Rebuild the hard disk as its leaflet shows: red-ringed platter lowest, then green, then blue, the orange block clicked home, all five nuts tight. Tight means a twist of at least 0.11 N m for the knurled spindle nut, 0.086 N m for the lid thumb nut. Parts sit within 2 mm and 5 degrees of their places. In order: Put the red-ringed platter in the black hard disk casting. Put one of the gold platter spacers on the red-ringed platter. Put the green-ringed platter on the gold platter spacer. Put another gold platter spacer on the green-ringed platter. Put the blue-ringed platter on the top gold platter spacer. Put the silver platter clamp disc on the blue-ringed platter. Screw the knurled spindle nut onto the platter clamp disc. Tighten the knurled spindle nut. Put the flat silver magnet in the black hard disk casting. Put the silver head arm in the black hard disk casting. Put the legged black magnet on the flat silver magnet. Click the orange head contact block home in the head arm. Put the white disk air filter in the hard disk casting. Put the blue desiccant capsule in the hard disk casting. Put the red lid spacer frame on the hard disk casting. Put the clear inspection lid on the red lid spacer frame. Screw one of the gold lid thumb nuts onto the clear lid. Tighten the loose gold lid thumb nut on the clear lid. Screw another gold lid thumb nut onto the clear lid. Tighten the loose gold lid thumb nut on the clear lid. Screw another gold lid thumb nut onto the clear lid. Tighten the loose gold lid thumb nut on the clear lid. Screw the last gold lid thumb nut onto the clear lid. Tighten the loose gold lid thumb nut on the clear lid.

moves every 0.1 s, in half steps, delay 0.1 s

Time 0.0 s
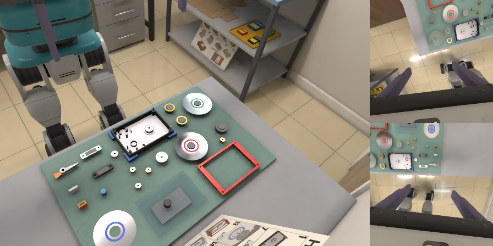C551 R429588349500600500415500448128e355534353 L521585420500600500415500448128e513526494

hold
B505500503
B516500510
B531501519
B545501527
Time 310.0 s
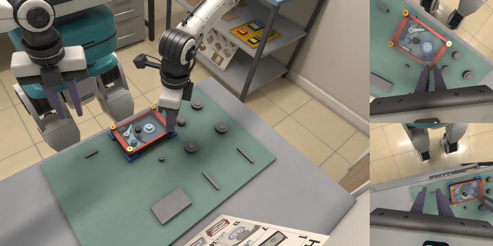C551 R442628355500600500596500529030e384548308 L504648364500600500527500596013e540567429

L500500500500610500500
L500500500500610500500
L500500500500610500500e501498503
L500500500500608500500
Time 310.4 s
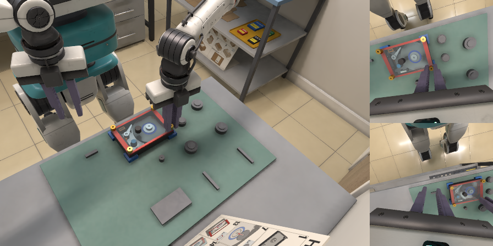C551 R442628355500600500596500529030e384547308 L504648364500600500590500544013e540568429

L500500500500608500500
L500500500498602499510e501498503
L500500500498564499506
L500500500500522500500
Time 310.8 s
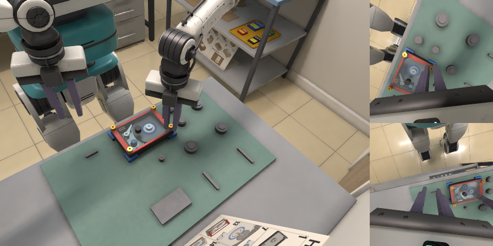C551 R442628354500600500596500529030e384547308 L504648364500600499596500470013e540568429

hold
hold
hold
L500500500500492500500
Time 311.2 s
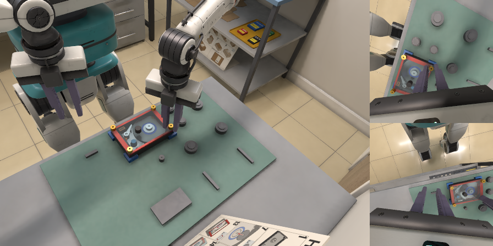C551 R442628355500600500596500529030e384547308 L504648364500600499594500467019e540567429

L500500500500454500500
L500500500500414500500
L500500500500394500500e500498500
L500500500500390500500
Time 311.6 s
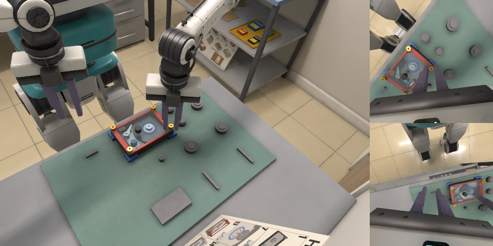C551 R442628355500600500596500529030e384547308 L504648364500600500599500510019e540568429

L500500500500390500500e498494499
L500500500500390500500
L500498500500390500500
L500498500500390500500
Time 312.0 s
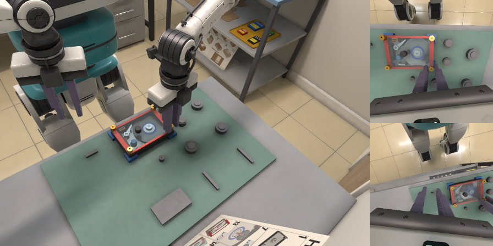C551 R442628354500600500596500529030e384549308 L504648364500600500559500581019e540567429

L500502500500390500500e499494497
L500500500500392500500
L500500500500392500500
L500500500500390500500
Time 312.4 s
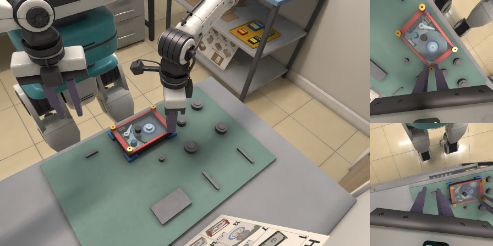C551 R442628354500600500596500529030e384548308 L504648364500600500470500595019e540567429

L500500500500390500500e499496497
L500500500500390500500
L500500500499390502500
L500502500499390502500e501498503
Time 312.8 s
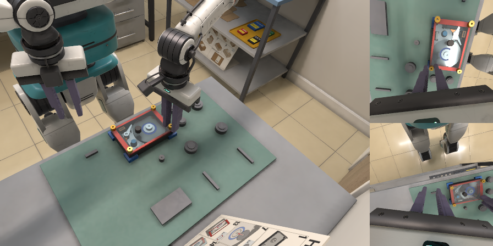C551 R442628355500600500596500529030e384548308 L504648364500600500409500542019e540567429

L500500500500390500500
L498498499500390500500
L500500500500392500500e501496503
L500500500500392500500
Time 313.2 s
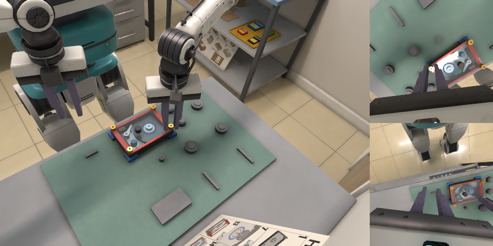C551 R442628355500600500596500529030e384548308 L504648364500600500405500470019e540567429

L500500500500390500500
L500500500500390500500e501496503
L500500500499390502500
L500500500499390502500
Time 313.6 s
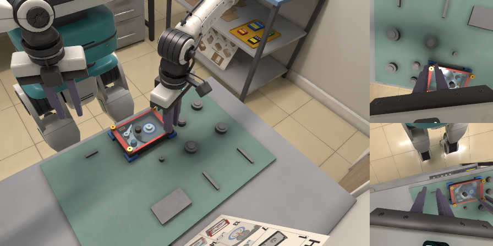C551 R442628355500600500596500529030e384548308 L504648364500600500458500409019e539566429

L500500500500390500500e501496503
L500500500500390500500
L500500500500390500500e500496500
L500500500500398500500
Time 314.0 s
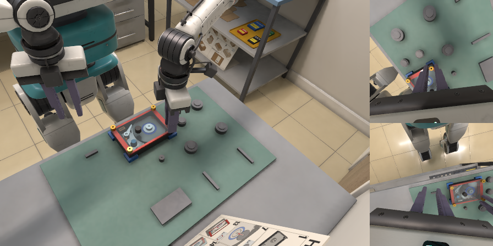C551 R442628354500600500596500529030e384548308 L504648364500600500539500408019e539565428

L500500500500438500500
L500500500500478500500
hold
L500500500500500500481
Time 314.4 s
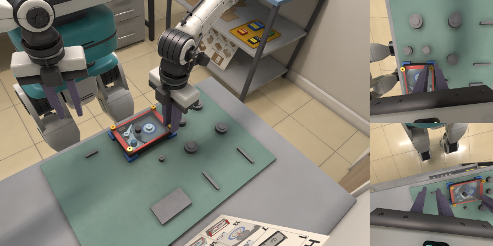C551 R442628355500600500596500529030e384547308 L504648364500600500571500430019e539565428

hold
hold
hold
hold
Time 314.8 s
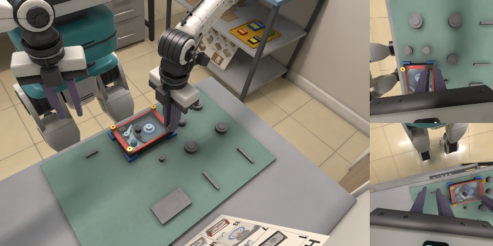C551 R442628355500600500596500529030e384547308 L504648364500600500571500430013e539565428

hold
L500500500500548500500e501498503
L500500500500594500500
L500500500500608500500e501500503
L500500500500608500500
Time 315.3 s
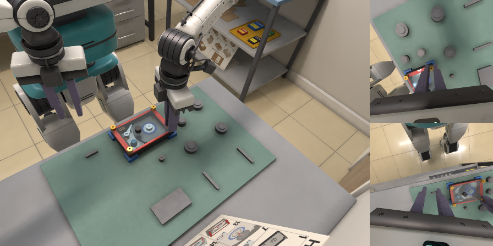C551 R442628355500600500596500529030e384547308 L504648364500600500533500406013e539566428

L500500500500610500500
L500500500500610500500e501500503
L500500500500610500500
L500500500500610500500
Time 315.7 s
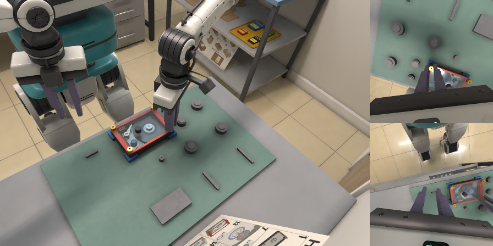C551 R442628355500600500596500529030e384548308 L504648364500600500452500412013e540566429

L500500500500610500500e501498503
L500500500500610500500
L500500500500610500500
L500500500500608500500e500500500
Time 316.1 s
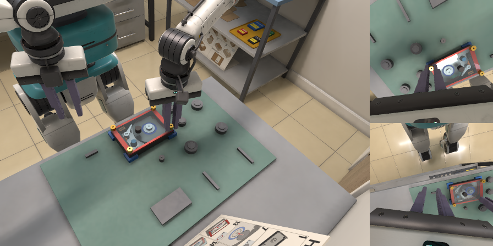C551 R442628354500600500596500529030e384548308 L504648364500600500403499476013e540566429

L500500500500608500500
L500500500500610500500
L500500500500610500500e501500503
L500500500498610499500
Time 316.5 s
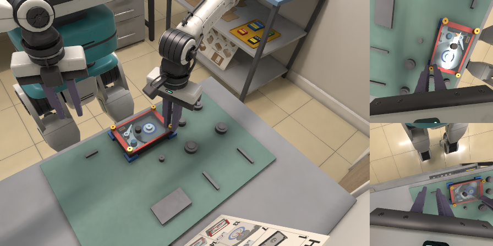C551 R442628354500600500596500529030e384548308 L504648364499600500417500556013e540567429

L498500499498610499500
L498500499501610498500e499498497
L498500499501610498500
L498500499500610500500
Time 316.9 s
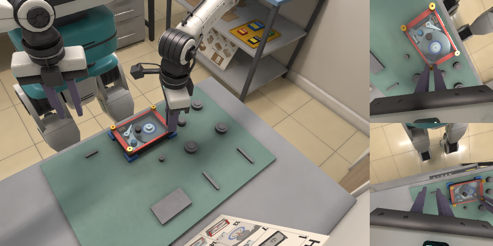C551 R442628355500600500596500529030e384548308 L504648364500600500486500599013e540567429

L498500499500610500500e500500500
L498500499500610500500
L500500500500610500500
L500500500500610500500e501500503
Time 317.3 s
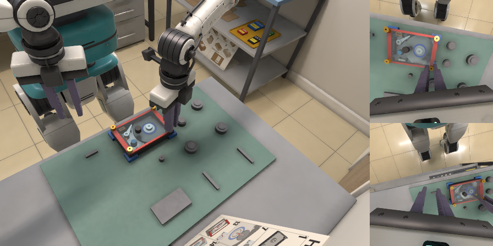C551 R442628355500600500596500529030e384548308 L504648364500600499564500577013e540567429

L500500500500610500500
L500500500500610500500
L500500500500610500500e500498500
L500500500500602500510
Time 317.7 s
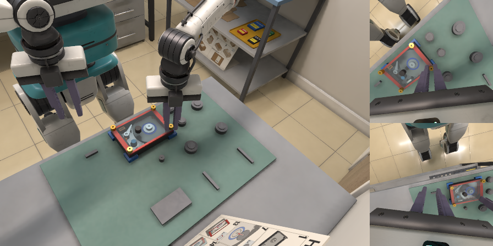C551 R442628355500600500596500529030e384548308 L504648364500600499600500504013e540568429

L500500500500562500506
L500500500500522500500
hold
hold
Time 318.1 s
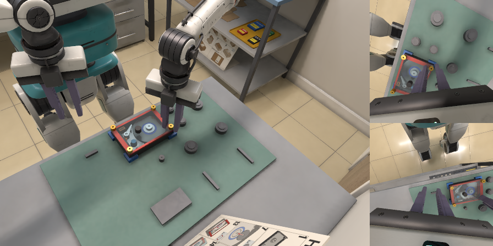C551 R442628355500600500596500529030e384547308 L504648364500600499594500466023e540568429

hold
L500500500500492500500
L500500500500452500500
L500500500500412500500e500496500
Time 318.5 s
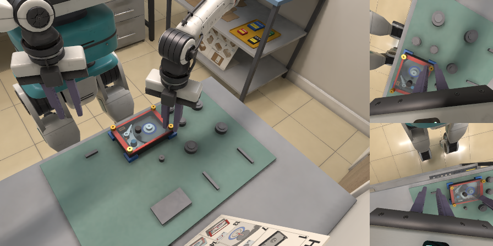C551 R442628355500600500596500529030e384547308 L504648364500600499596500473019e540568429

L500500500500394500500
L500500500500390500500
L500502500500390500500e500498500
L500500500500390500500
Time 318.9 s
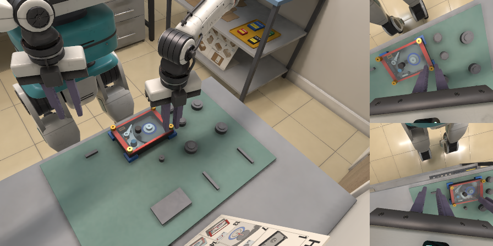C551 R442628354500600500596500529030e384547308 L504648364500600499587500550019e540568429

L500500500500390500500
L500500500500390500500e501496503
L500500500500390500500
L500500500500392500500
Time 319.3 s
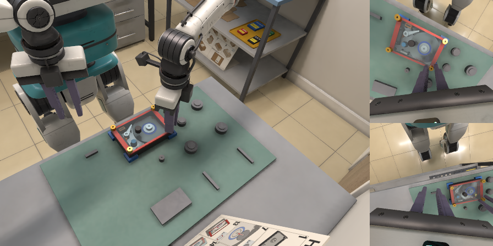C551 R442628355500600500596500529030e384547308 L504648364500600500511500599019e540567429

L500500500499392502500e501496503
L500500500499390502500
L500500500500390500500
L500500500500390500500e497494497
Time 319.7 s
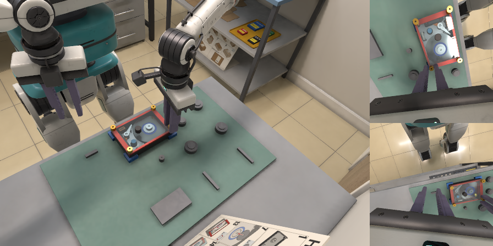C551 R442628354500600500596500529030e384547308 L504648364500600499442500581019e540567429

L500500500500390500500
L500498500500390500500
L500498500499390502500
L500502500499390502500e500496500
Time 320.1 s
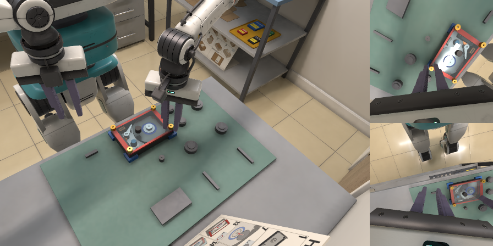C551 R442628354500600500596500529030e384548308 L504648364500600499401500512019e540566429

L500500500500392500500
L500500500500392500500
L500500500499390502500
L500500500499390502500e500496500
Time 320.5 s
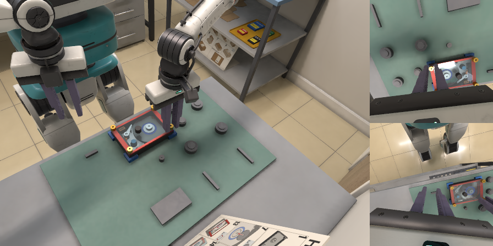C551 R442628354500600500596500529030e384548308 L504648364500600499424500434019e540566429

L500500500500390500500
L500500500500390500500
L500500500499390502500e500500500
L500500500499390502500
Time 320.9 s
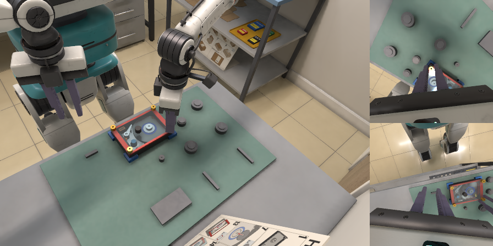C551 R442628355500600500596500529030e384548308 L504648364500600499509499400019e540566429

L500500500500390500500e500496500
L500500500500398500500
L500500500500438500500
L500500500500478500500
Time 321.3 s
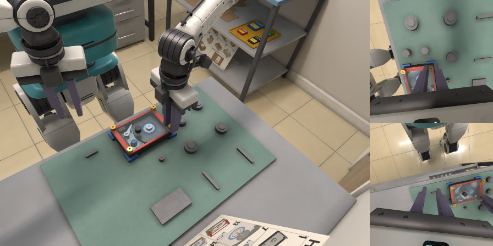C551 R442628355500600500596500529030e384547308 L504648364500600500568500427019e539565428

hold
L500500500500502500481
hold
L500500500500500500500
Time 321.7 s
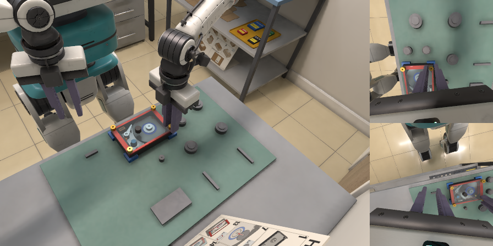C551 R442628355500600500596500529030e384547308 L504648364500600500571500429019e539566428

hold
L500500500
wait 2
L500500500500544500500
L500500500500586500500e501496503
